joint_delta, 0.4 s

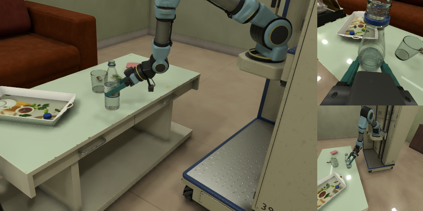R joints 36 57 -17 123 -5 -53 19, 537 -600 85, 51 -63 -58, -78 -62 -2, 55. Torso joints 392. Camera 1264 295 630, -67 -57 -47, -67 74 6

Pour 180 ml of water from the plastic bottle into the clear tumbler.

R529452514509449534531497
